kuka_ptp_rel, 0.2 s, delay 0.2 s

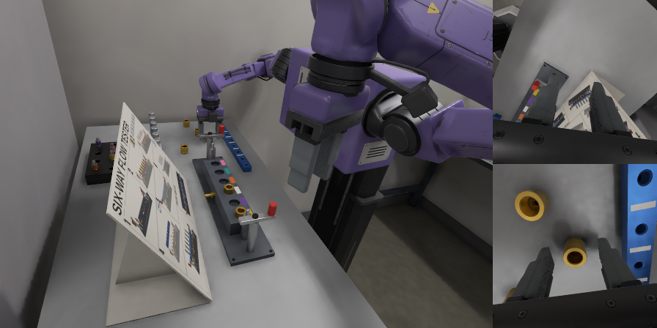R joints 117 115 47 138 -78 -104 -24, 297 -385 26, 0 1 -100, -100 9 0, 58. L joints 157 70 51 112 -12 -134 17, 399 331 330, 0 0 -100, 95 31 0, 41. Torso joints 764. Base. Camera 631 573 534, -40 -75 -53, -90 42 10

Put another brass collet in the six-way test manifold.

R: PTP_REL {A1 -0.07, A2 0.16, A3 1.31, A4 0.46, A5 1.47, A6 -1.28, A7 0.61}
R: GRIP(0.1)
